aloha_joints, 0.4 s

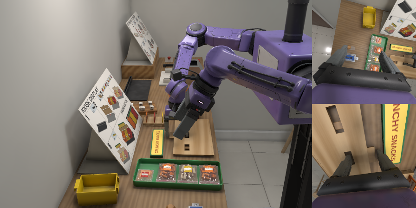R joints 97 32 61 106 68 76 -33, 444 -98 24, -1 0 -100, 99 -10 -1, 75. L joints 155 79 43 131 62 88 19, 469 289 284, 50 -4 -87, -9 -100 0, 94. Torso joints 725. Base. Camera 539 1068 725, -1 -90 -43, -100 2 -3
[2.698, 1.372, 0.751, 2.281, 1.083, 1.541, 0.334, 1.00, 1.698, 0.556, 1.065, 1.856, 1.188, 1.324, -0.569, 0.80, 0.725, 0.000, 0.000, 0.000]

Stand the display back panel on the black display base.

[2.697, 1.371, 0.751, 2.280, 1.083, 1.541, 0.334, 1.00, 1.679, 0.550, 1.058, 1.846, 1.176, 1.305, -0.557, 0.80, 0.725, 0.000, 0.000, 0.000]
